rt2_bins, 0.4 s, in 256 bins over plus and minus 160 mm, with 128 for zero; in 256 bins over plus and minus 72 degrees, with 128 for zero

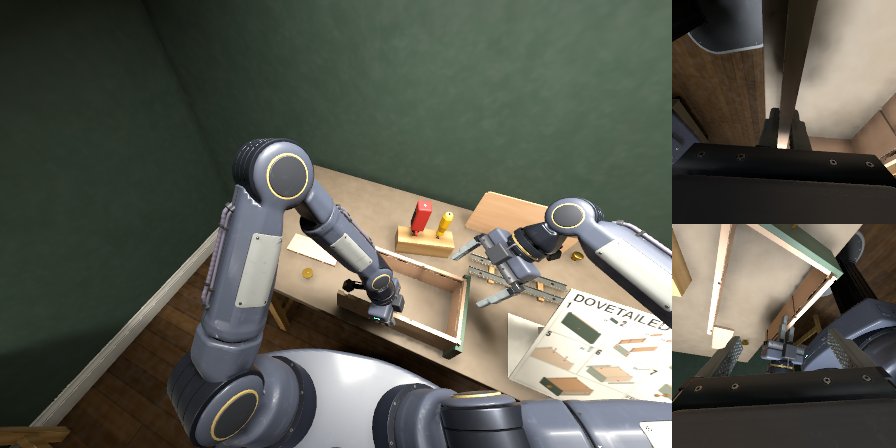R 362 -250 1053, -17 47 -87, -94 -34 0, 110. L 302 -102 883, -9 -35 -93, 97 -25 -1, 12. Base. Camera 48 11 1583, 62 11 -78, 17 -99 0

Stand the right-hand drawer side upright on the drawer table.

0 128 128 128 128 128 128 0 128 128 116 128 128 128 254 128 128 128
